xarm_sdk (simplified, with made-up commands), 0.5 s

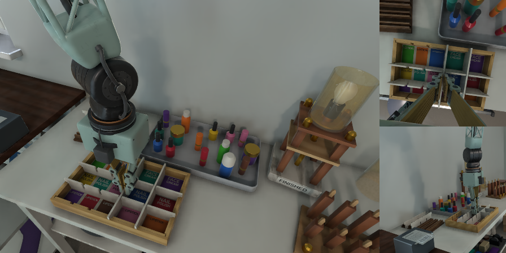R 657 55 57, 0 0 -100, 59 -81 0, 4. Base. Camera 556 -288 589, 50 55 -67, 79 -61 9
arm.set_servo_cartesian([657.1, 55.1, 56.8, -179.9, 0.0, 36.0])
arm.set_gripper_position(18)
base.move(0.0, 0.0, 0.0)

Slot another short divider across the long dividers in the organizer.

arm.set_gripper_position(82)
base.move(0.1, -0.1, 0.0)
